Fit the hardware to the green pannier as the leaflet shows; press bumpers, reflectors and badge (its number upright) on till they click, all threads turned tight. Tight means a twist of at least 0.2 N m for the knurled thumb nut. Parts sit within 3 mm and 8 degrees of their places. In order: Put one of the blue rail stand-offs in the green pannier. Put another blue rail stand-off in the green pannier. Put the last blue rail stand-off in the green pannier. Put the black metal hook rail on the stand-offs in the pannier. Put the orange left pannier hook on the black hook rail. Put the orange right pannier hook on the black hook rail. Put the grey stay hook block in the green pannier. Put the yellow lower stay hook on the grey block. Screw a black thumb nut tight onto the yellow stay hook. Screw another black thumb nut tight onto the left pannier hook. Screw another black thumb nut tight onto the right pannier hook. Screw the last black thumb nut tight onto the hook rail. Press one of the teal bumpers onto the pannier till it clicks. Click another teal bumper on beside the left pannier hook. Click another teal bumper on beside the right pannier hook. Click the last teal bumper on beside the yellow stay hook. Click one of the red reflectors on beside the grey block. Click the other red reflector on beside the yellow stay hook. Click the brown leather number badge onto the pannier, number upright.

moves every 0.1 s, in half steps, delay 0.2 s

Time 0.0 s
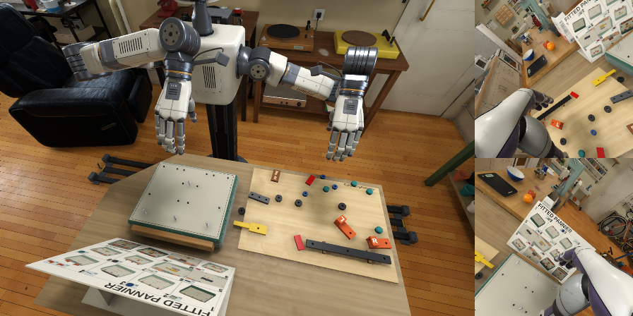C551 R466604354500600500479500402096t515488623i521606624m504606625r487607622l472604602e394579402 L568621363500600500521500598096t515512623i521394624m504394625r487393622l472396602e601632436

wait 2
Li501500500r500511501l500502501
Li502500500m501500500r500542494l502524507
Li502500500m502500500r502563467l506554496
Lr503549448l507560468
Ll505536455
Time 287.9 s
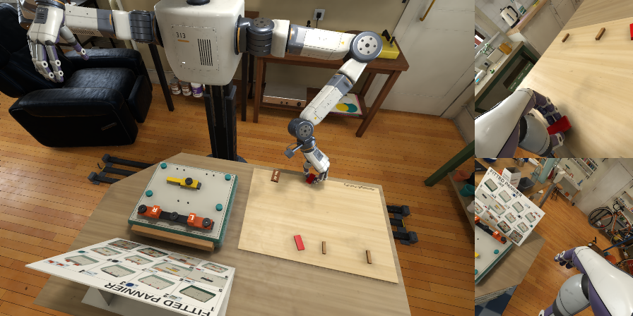C551 R383580398500600500479500402096t515488623i521606624m504606625r487607622l472604602e327571465 L573682373500600500422500562017t515470624i523438625m507438625r490460562l479461556e603588439

L500486500
Lr500499497l500500498
hold
L500500500
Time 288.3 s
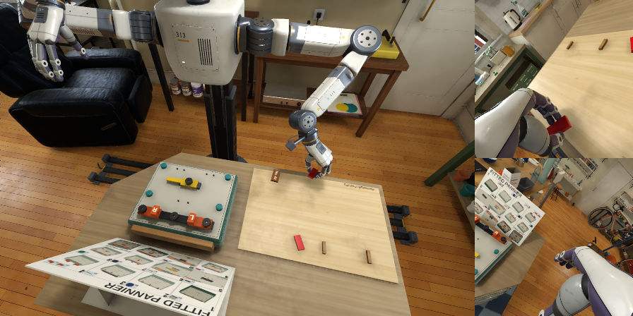C551 R383580399500600500479500402096t515488623i521606624m504606625r487607622l472604602e327571465 L572675373501600500422501562017t515470624i523438625m506438625r490460559l479461554e604588442

L488488499500504500500t501487497r500499498l500499499
L470470496500512500500
L446450492500522500500
L424434490500532500500r499498499l500499499
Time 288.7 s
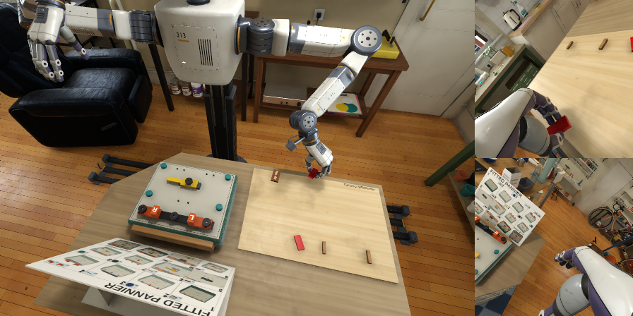C551 R383580399500600500479500402096t515488623i521606624m504606625r487607622l472604602e327571465 L572675373501600500422501563017t515470624i523438625m506438625r490459557l479460552e604588442

L407430492500536500500
L396438493502536501500
L390452494502536501500
L384468492501538502500
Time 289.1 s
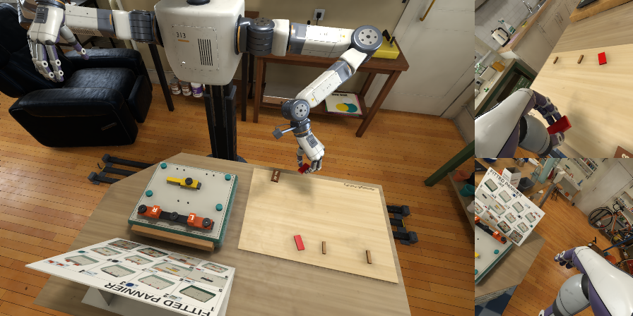C551 R383580399500600500479500402096t515488623i521606624m504606625r487607622l472604602e327571465 L556662372501600500438501578017t514470624i523438625m506438625r490457556l478459551e603588438

L380484491499538502500
L378494493500538500500e458502394
L379498495500536500500e448500391
L381500496500536500500e443500396
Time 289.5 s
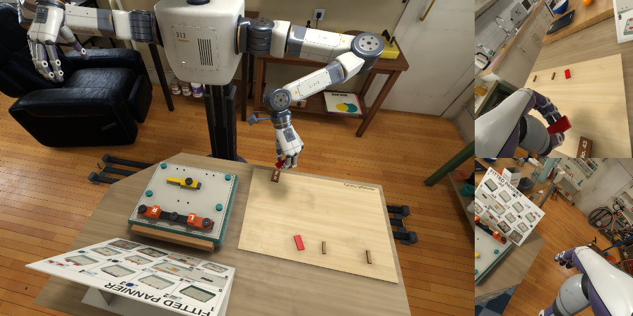C551 R383580399500600500479500402096t515488623i521606624m504606625r487607622l472604602e327571465 L533656370500600500460500592017t514470624i523438625m506438625r490457556l478459551e597588420

L379500497501536502500e431500399
L379500497501538502500
L379500497500538500500
L380504500500538500500
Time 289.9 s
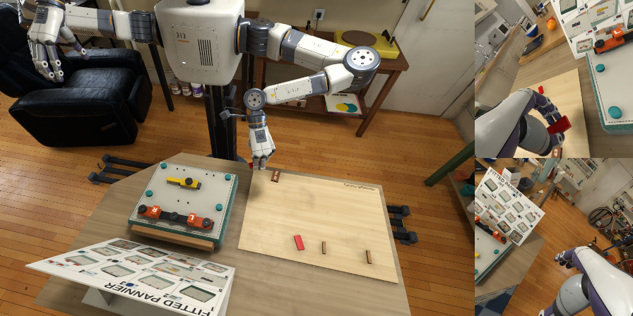C551 R383580399500600500479500402096t515488623i521606624m504606625r487607622l472604602e327571465 L509656370500600500484500599017t514470624i523438625m506438625r490457556l478459551e584588400

L382512500500536500500e414508426
L386526499499536502500t500487496i500506499e411512437
L407540500499532502500e425518453
L437552502499524502500
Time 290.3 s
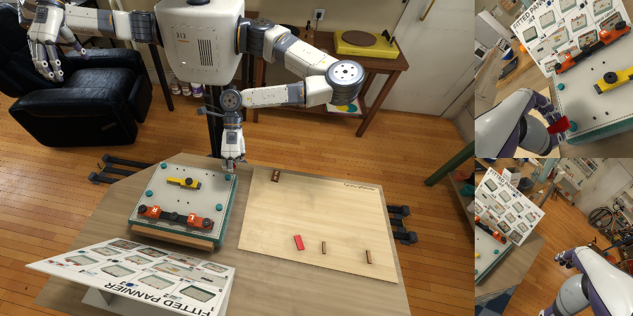C551 R383580399500600500479500402096t515488623i521606624m504606625r487607622l472604602e327571465 L486657369501600500509500600017t514470624i523438625m506438625r490457556l478459551e567590385

L470546503499512502500
L491526502
hold
hold
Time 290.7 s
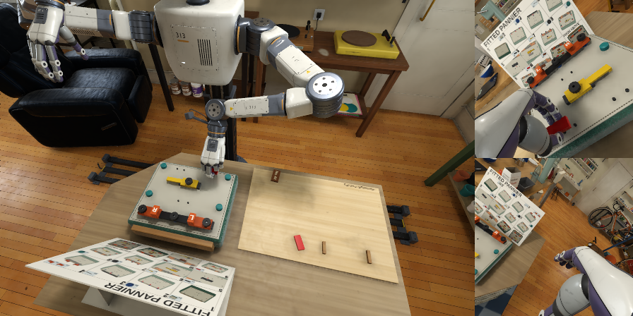C551 R383580398500600500479500402096t515488623i521606624m504606625r487607622l472604602e327571465 L474666370500600500523500597017t514470624i524438626m506437625r490457556l478459551e559595381

hold
L499500502
L498504501
L496508501500498500500
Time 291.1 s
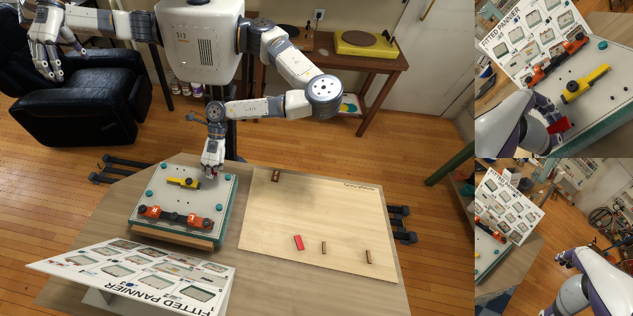C551 R383580399500600500479500402096t515488623i521606624m504606625r487607622l472604602e327571465 L474667370500600500523500597017t514470624i524438626m506437625r490457556l478459551e560595381

L496510501500496500500
L493510502500494500500
L493510502
L493512502501496498500
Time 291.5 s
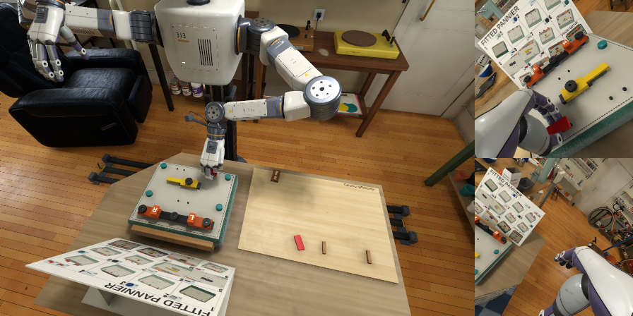C551 R383580399500600500479500402096t515488623i521606624m504606625r487607622l472604602e327571465 L473668370500600500521500598017t514470624i524438626m506437625r490457556l478459551e558597380

L498510499
L500510500t502488497m500507497
L500508500
L500510500
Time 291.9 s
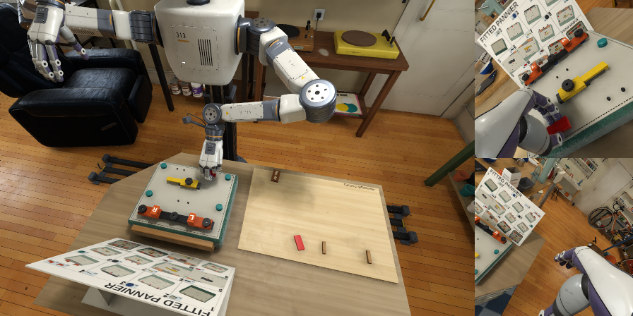C551 R383580399500600500479500402096t515488623i521606624m504606625r487607622l472604602e327571465 L472670370501600500519500598017t514470624i524438626m506437625r490457556l478459551e556598380

L500508500
L500508500
hold
hold
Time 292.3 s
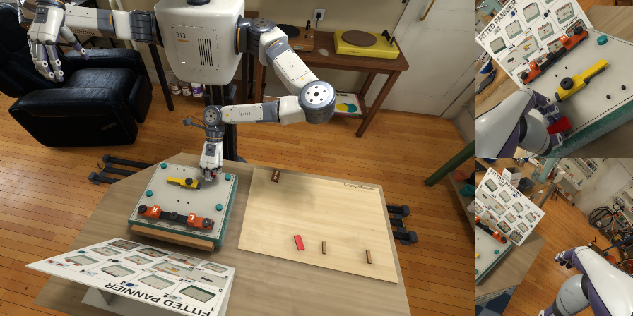C551 R383580399500600500479500402096t515488623i521606624m504606625r487607622l472604602e327571465 L472672370500600500519500598017t514470624i524438625m506438625r490457556l478459551e556599380

hold
Lt501491498i499504499m500504499
Lt500497500i500501500m500501500
Lt500501500i500499500m500499500
L500502500t500503500i500496500m500497500
L500498500t500505500i500494500m500495500
L500490500t501504500i500493500m500495500r500501502l501502503
L500484500499500502500t501502500r500502506l501502505e504486499
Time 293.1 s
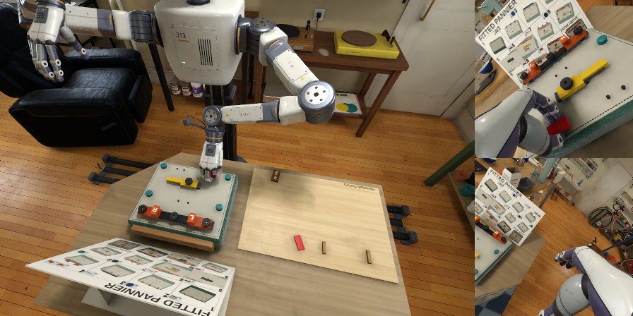C551 R383580399500600500479500402096t515488623i521606624m504606625r487607622l472604602e327571465 L472672370500600500519500598021t514472625i524437625m506436625r490457556l478459551e556599380

L501482498t501500500i499499500r500501504l500501504
L496488482r500501506l500500505
L494494467i500501500
L494500469i500501500r500502503l501501503
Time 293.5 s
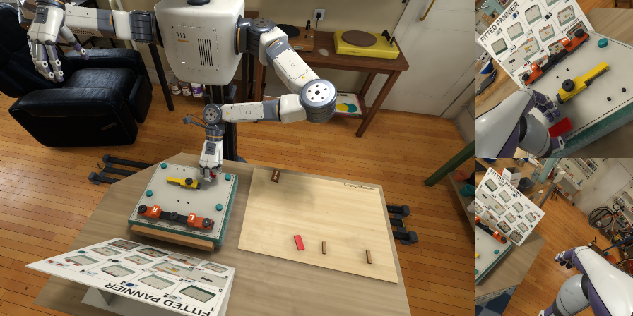C551 R383580399500600500479500402096t515488623i521606624m504606625r487607622l472604602e327571465 L472669370500600500519500598030t515476625i524430626m506431625r490458561l478460555e556597380

L498504485r500500502l501500501
L499508498r500500502l500500501
L499510502l500500501
L502516501t500499500
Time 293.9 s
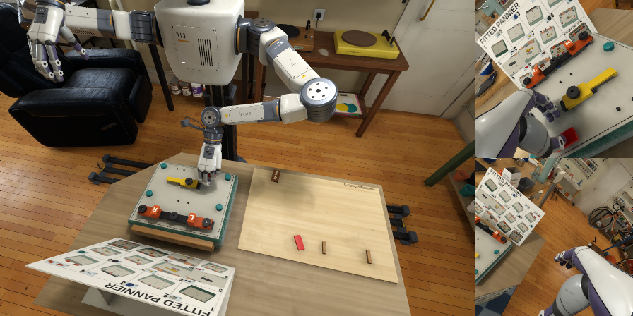C551 R383580398500600500479500402096t515488623i521606624m504606625r487607622l472604602e327571465 L471669365500600500519500598029t515476625i524431626m506431625r490460565l479461559e556597379

L502524501
L502528499t501500500
L502528499
L502528499501500498500t502500500
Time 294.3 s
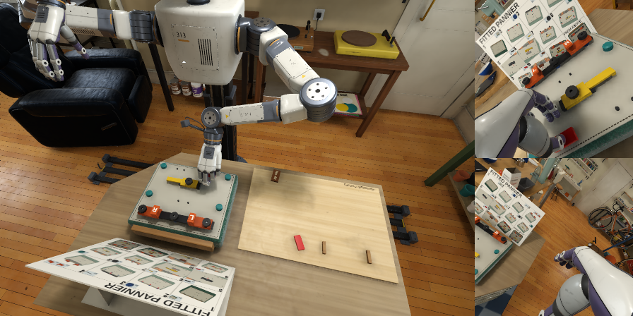C551 R383580399500600500479500402096t515488623i521606624m504606625r487607622l472604602e327571465 L471670365499600500519500598028t514475624i524431626m506431625r490459566l478461560e556597380

hold
Lt503500501
Lt503500501
L504526499
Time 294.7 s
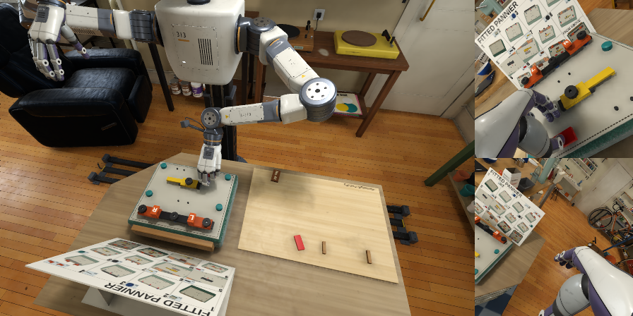C551 R383580399500600500479500402096t515488623i521606624m504606625r487607622l472604602e327571465 L471670365499600501520499598029t513475623i524431626m506431625r490459566l478461560e556597379

L510506494498496499500t504505502i500496500m500496500e502496501
L518468488498488499500e508478502
L536438472498474499500t503506501e521464508
L561424458498456499500t499502500e531462514
L582442447499442498500t498500499e535472517
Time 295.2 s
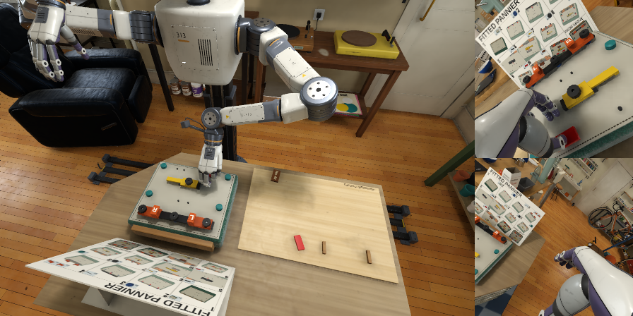C551 R383580399500600500479500402096t515488623i521606624m504606625r487607622l472604602e327571465 L473668364500600501517499599035t517478625i524428626m506428625r490459566l478461560e557596380

L592466440499436498500t498499499e535480517
L596488432500434500500e532492519
L599498429500434500500e526496517
L599498429501434498500
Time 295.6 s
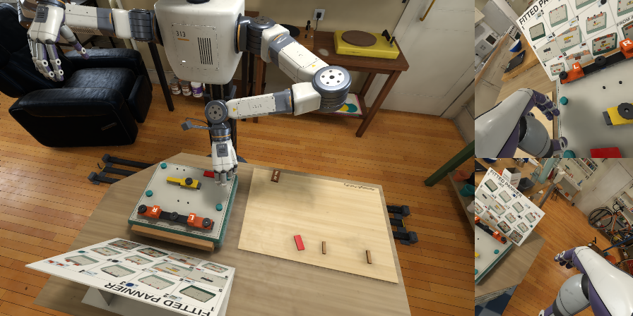C551 R383580399500600500479500402096t515488623i521606624m504606625r487607622l472604602e327571465 L489656353500600500476500597037t516479624i524428626m506427625r490459566l478461560e565589384

L598498433499436498500
L600500433499436498500
L600502433501436498500
L599502431501434498500e500500500
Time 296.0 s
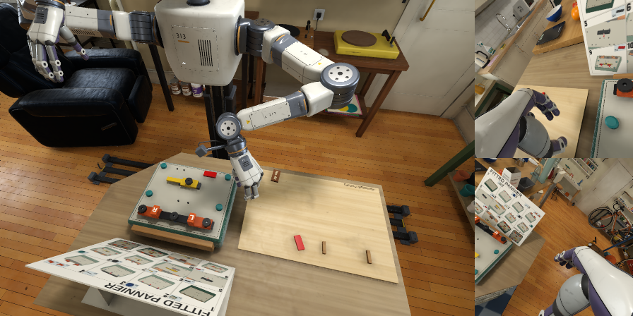C551 R383580399500600500479500402096t515488623i521606624m504606625r487607622l472604602e327571465 L509656339500600500436500577037t516479624i524428626m506427625r490459566l478461560e570590387

L597504430501434498500e495498497
L596512432499436498500e484506490
L593528436499436498500e478516488
L588548440498436499500e466528481
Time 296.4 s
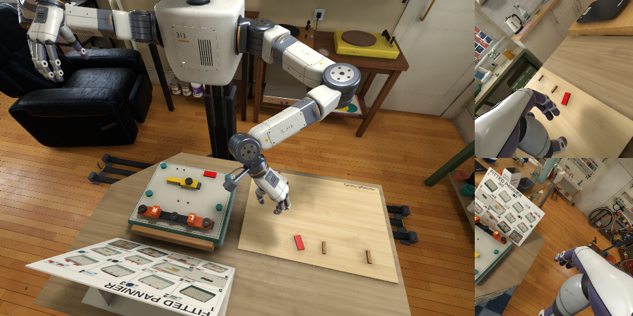C551 R383580398500600500479500402096t515488623i521606624m504606625r487607622l472604602e327571465 L528657326500600501409500541037t516479624i524428626m506427625r490459566l478461560e568590386

L578566446498436499500e449538472
L564576455499444498500
L546570467499458498500
L528550480498476499500
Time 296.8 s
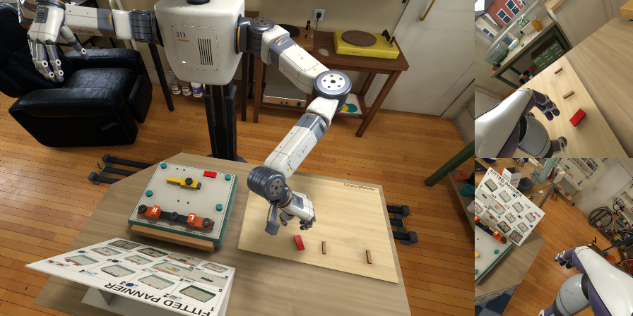C551 R383580399500600500479500402096t515488623i521606624m504606625r487607622l472604602e327571465 L545667314500600501400500499037t516479624i524428626m506427625r490459566l478461560e559597381

L512524493498490499500
hold
hold
hold
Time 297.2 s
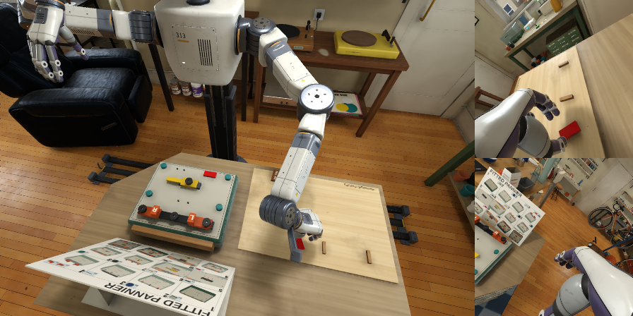C551 R383580398500600500479500402096t515488623i521606624m504606625r487607622l472604602e327571465 L550675311500600501401500483037t516479624i524428626m506427625r490459566l478461560e555602380

L501518498
L500536500
L499552502500502500500
L499552502i500501500
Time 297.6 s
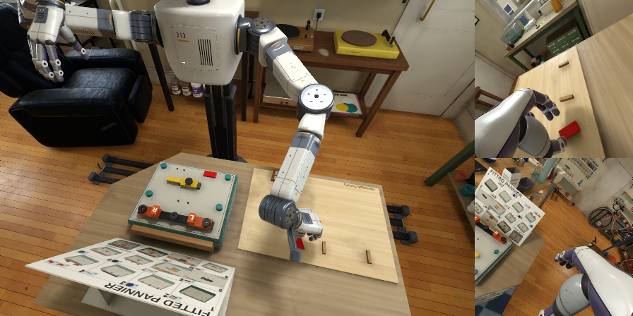C551 R383580399500600500479500402096t515488623i521606624m504606625r487607622l472604602e327571465 L550677311500600500401500484037t516479624i524428626m506427625r490459566l478461560e554603380

L500544500t500496499i500503499m500502499r500500499l500500499
L500530500t499496500i500505500m500505500r500501500l501500500
L500516500t499490500i500512500m500512500
Lt500490500m500511500
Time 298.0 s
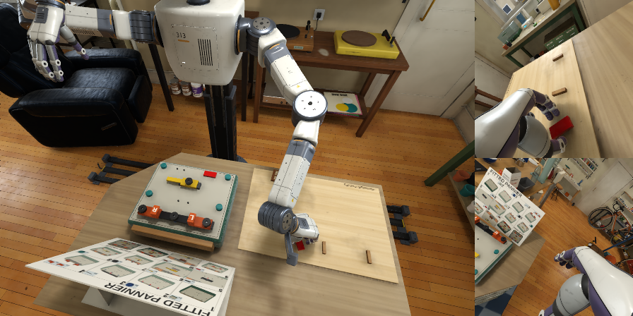C551 R383580399500600500479500402096t515488623i521606624m504606625r487607622l472604602e327571465 L550687311500600500401500484033t516477624i524430625m506429625r490460566l478461559e551608380

Li500507500m500505500
Lt500501500i499502499r500499500
Lt500496498i499504498m500503498r500499499l500500499
L498504499t501491497i499506498m499506497r500500497l500500497
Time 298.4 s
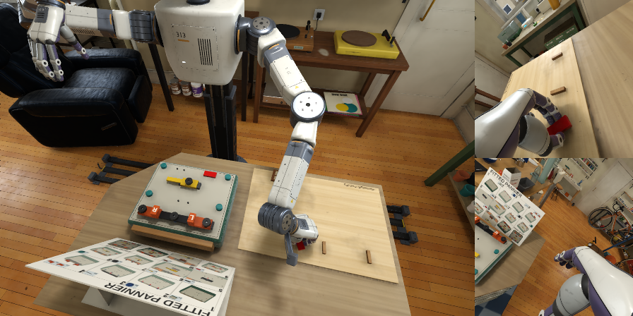C551 R383580399500600500479500402096t515488623i521606624m504606625r487607622l472604602e327571465 L550687311501600500401501484019t515471624i524436626m507437626r490460566l479461560e551608380

L498478499t501489497i499507498r500500497
L498450499r500500497l501500497e520468501
L500436500t501489497r500500497l501499497e526460503
L501444502r500500497e520466501
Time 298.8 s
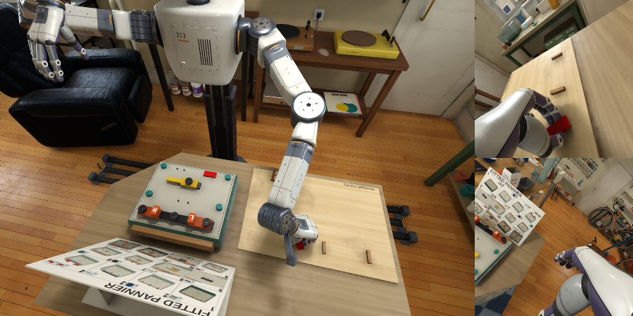C551 R383580398500600500479500402096t515488623i521606624m504606625r487607622l472604602e327571465 L550685311500600500401500485018t515471624i524438625m506438625r490460563l479461557e552606380

L499466502
Lr500499497l500500498
hold
hold
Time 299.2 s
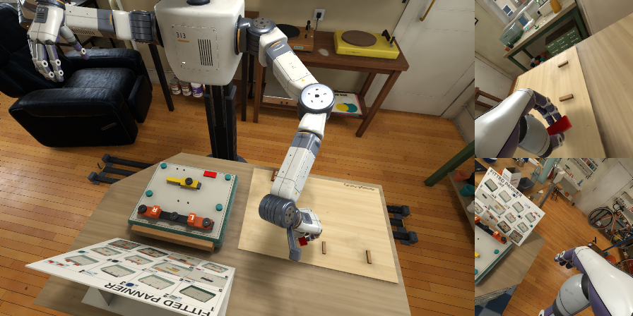C551 R383580399500600500479500402096t515488623i521606624m504606625r487607622l472604602e327571465 L550675311500600500401500485018t515471624i524438625m506438625r490460560l479460554e555601380

Lr500499498l500499498
L490488506500508500500
L473466518500520500500
L451444530500534500500r499499499l500499499
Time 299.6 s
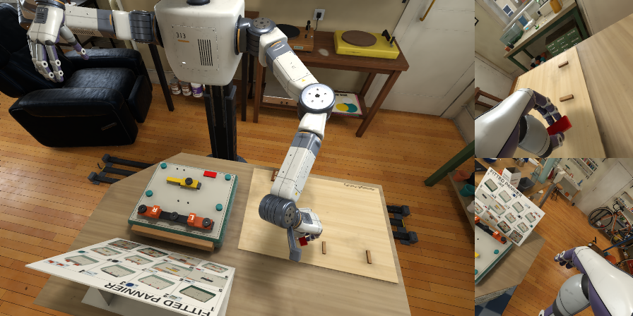C551 R383580399500600500479500402096t515488623i521606624m504606625r487607622l472604602e327571465 L550675311500600500401500485018t515471624i524438625m506438625r490459557l479460552e556601380

L431428544500546500500
L411428555499554502500
L401438563499558502500e529464514
L394456565502558501500e513470505
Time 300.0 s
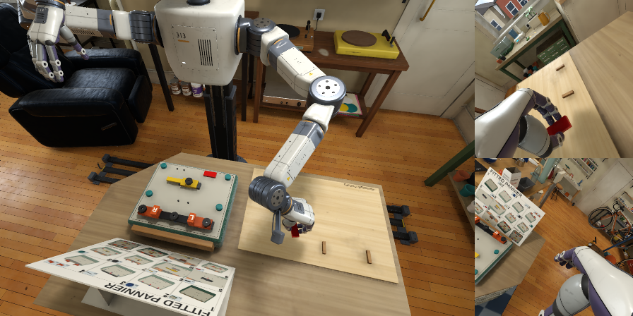C551 R383580399500600500479500402096t515488623i521606624m504606625r487607622l472604602e327571465 L539664318501600500400501510018t515471624i524438625m506438625r490458556l478458551e564594384

L389476568502558501500
L385490569502558501500
L384498571502558501500
L384500571502558501500e468498481
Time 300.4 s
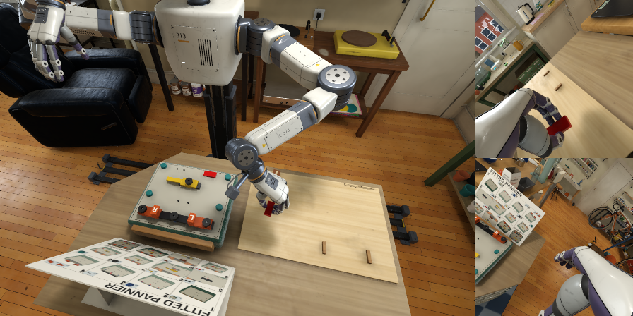C551 R383580399500600500479500402096t515488623i521606624m504606625r487607622l472604602e327571465 L518656331500600500412500548018t515471624i524438625m506438625r490458556l478458551e565590384

L385502569502556501500e460496477
L385502569502556501500e453500475
L386502571502558501500e446504476
L387500569499558502500e445498475
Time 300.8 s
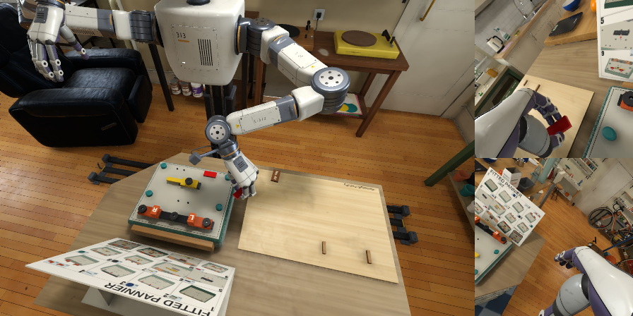C551 R383580399500600500479500402096t515488623i521606624m504606625r487607622l472604602e327571465 L496656345501600500437500578018t515471624i524438625m506438625r490458556l478458551e558590380

L387500569499558502500
L387500569502556501500
L387500569502556501500e425504478
L389510570501558502500e420504483
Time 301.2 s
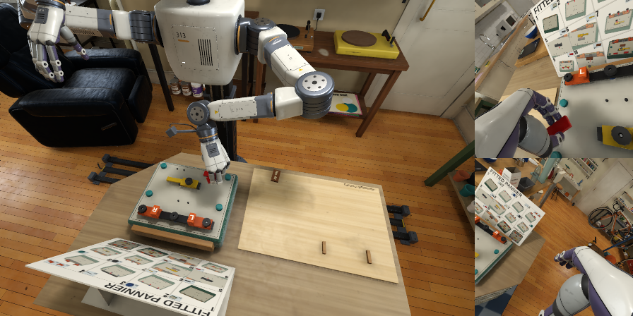C551 R383580399500600500479500402096t515488623i521606624m504606625r487607622l472604602e327571465 L473656359500600500473500596018t515471624i524438625m506438625r490458556l478458551e545591375

L389524568499558502500t500489497i500505499r500499500e421512485
L409540555499550502500e436524491
L438554538500536500500e455532497
L470550519500520500500e477528500
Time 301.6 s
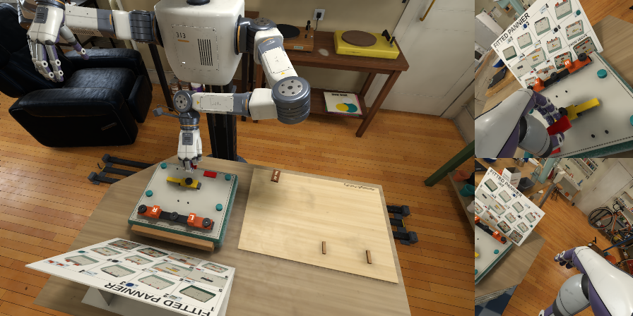C551 R383580399500600500479500402096t515488623i521606624m504606625r487607622l472604602e327571465 L451659372500600500511500599018t514470624i524438625m506438625r490457556l478458551e530593372

Le494514500
L500508500499502502500
hold
L500500500
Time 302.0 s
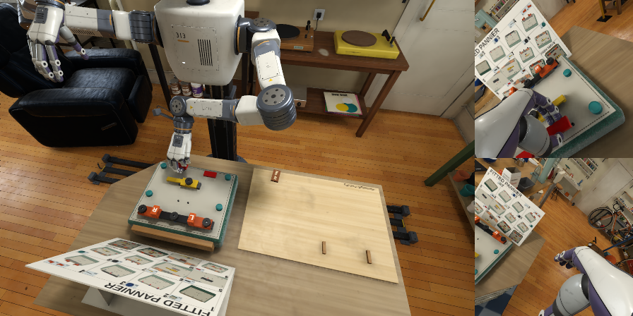C551 R383580398500600500479500402096t515488623i521606624m504606625r487607622l472604602e327571465 L445667376500600500524500597017t514470624i524438625m506438625r490457556l478458551e526597372

hold
L498504499
L496508501502498501500
L493512502502496501500
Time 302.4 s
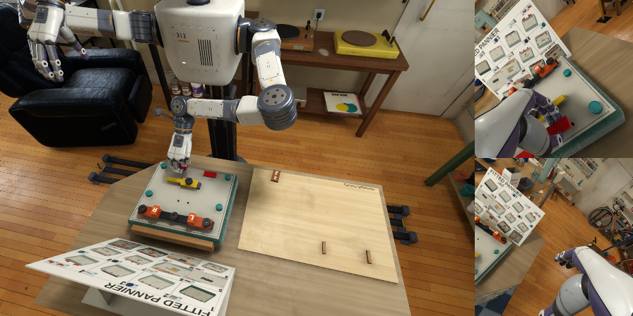C551 R383580399500600500479500402096t515488623i521606624m504606625r487607622l472604602e327571465 L445667376500600500524500597017t514470624i524438625m506438625r490457556l478458551e527597372

L493512502500496500500
L494510500500496500500
L496510501
L498510499499498502500
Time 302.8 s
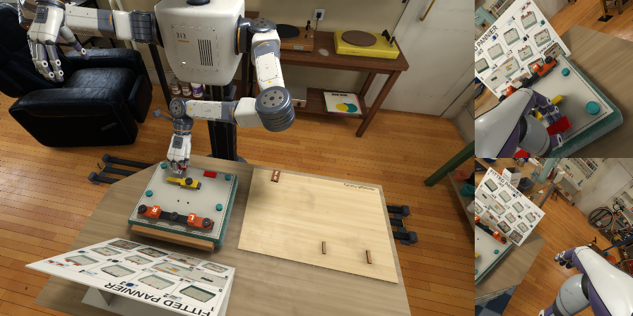C551 R383580399500600500479500402096t515488623i521606624m504606625r487607622l472604602e327571465 L444669376500600501522499598017t514470624i524438625m506438625r490457556l478458551e525599372

L500510500
L500508500
L500508500
L500510500
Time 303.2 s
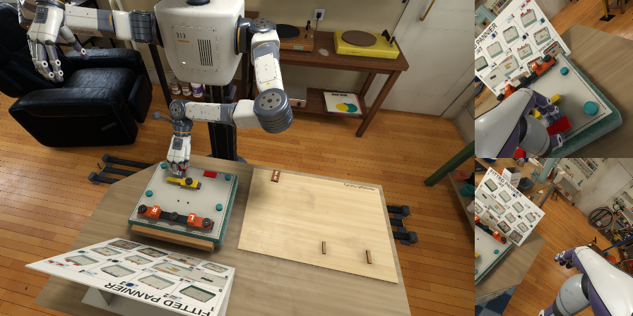C551 R383580399500600500479500402096t515488623i521606624m504606625r487607622l472604602e327571465 L443671376499600500521500598018t514470624i524438625m506438625r490457556l478458551e524600372

L500510500
Lt502489497i498505498m500506498
hold
hold
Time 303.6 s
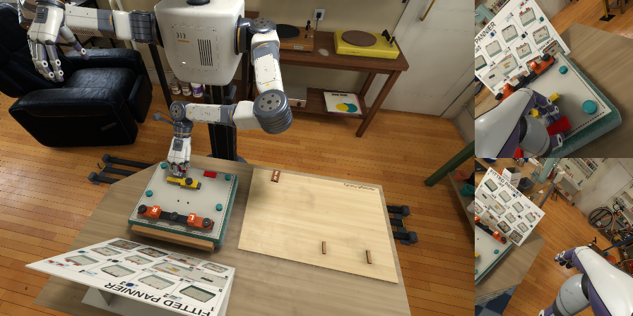C551 R383580399500600500479500402096t515488623i521606624m504606625r487607622l472604602e327571465 L443672376499600500521500598018t514471624i523438625m506438625r490457556l478458551e524601372

Lt501492498i500504499m500504499
Lt500498500i500501500m500501500
Lt500501500i500499500m500499500
L500502500t500503500i500496500m500496500
L500496500501500498500t500503500
L500490500499500498500
L500484500499500498500t501500500i500497500m500497500r500501501l500501501
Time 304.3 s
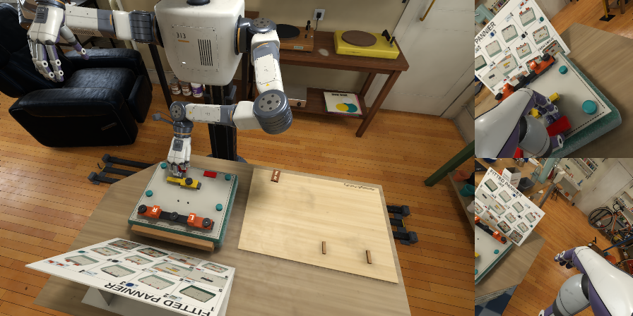C551 R383580399500600500479500402096t515488623i521606624m504606625r487607622l472604602e327571465 L443672376499600501521500598024t514474624i523435625m506435625r490457556l478458551e524601372

L501482504t501500500r500500503l501503503
L503486521i500498500r500501504l500501504e494490498
L506494539l500501503e490498499
L505500535r500503504l501500505
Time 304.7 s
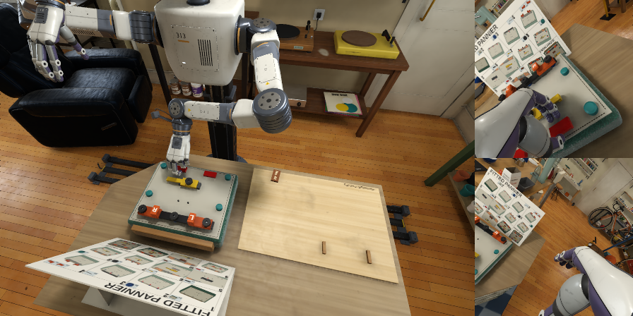C551 R383580399500600500479500402096t515488623i521606624m504606625r487607622l472604602e327571465 L443669377500600500521500598027t514474624i523432625m506432625r490458558l478460553e524600372

L502504517r500502504
L499508502r500502503l501500504
L500512500r500500502l500500502
L500516500t500501500r500500502
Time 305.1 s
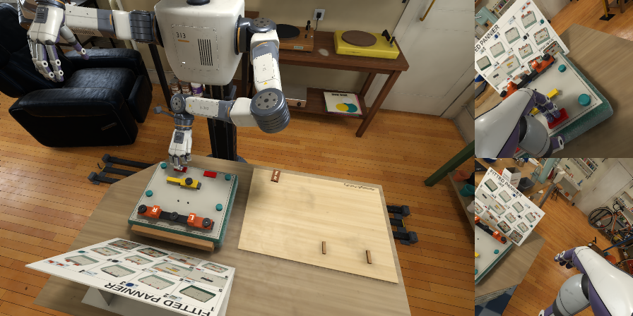C551 R383580399500600500479500402096t515488623i521606624m504606625r487607622l472604602e327571465 L444669382501600500521500598027t515474624i523432625m506432625r490460564l479461558e522600372

L502522501
L501526502m500499501r500499501
L501526502i501498501
Lt501500501i501497502m501497502
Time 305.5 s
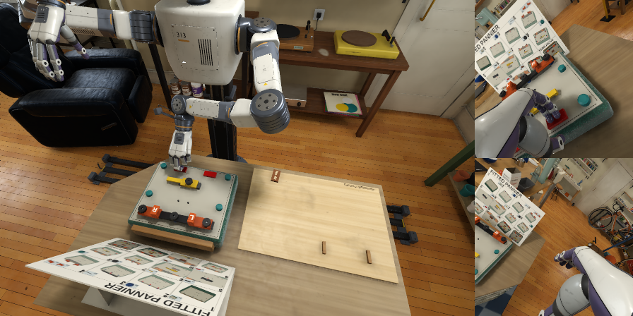C551 R383580399500600500479500402096t515488623i521606624m504606625r487607622l472604602e327571465 L444670382499600498520502598027t514475624i523433624m506433624r490460566l479461559e522601372

hold
Li501496502
L501526502m501496502
Li501495502
L508506502m500495502
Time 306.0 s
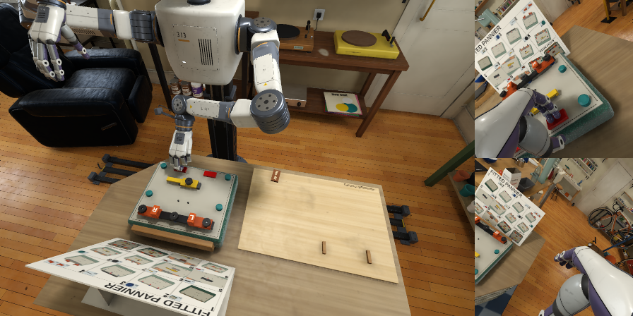C551 R383580399500600500479500402096t515488623i521606624m504606625r487607622l472604602e327571465 L444670382499600497520503598027t515475625i523434625m506433624r490460566l479461559e522601372

L517474498507496498500i501494502e518476496
L535446495505486497500t500508500i501487501m500487502e528464495
L555430494502472499500i500491500m500492500e536462497
L577444499502464499500i499497499m500497499e547476502
L589462499502460501500i499502499e563486506
